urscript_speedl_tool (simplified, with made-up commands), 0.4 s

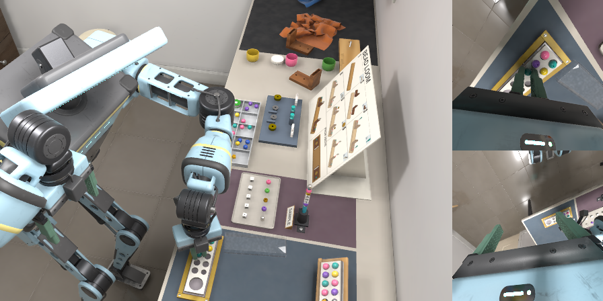R -291 694 478, 0 100 0, 42 0 91, 110. L -66 1003 567, 0 100 0, 95 0 32, 15. Base. Camera 1031, 0 73 68, 100 0 0

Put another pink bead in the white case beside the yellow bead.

right: speedl(in_tool([0.000, 0.000, 0.000, 0.00, 0.00, 0.00]), a=5)
right: rq_move(0)
left: speedl(in_tool([0.000, 0.000, 0.000, 0.00, 0.00, 0.00]), a=5)
left: rq_move(188)
set_base([0.000, 0.000, 0.000])
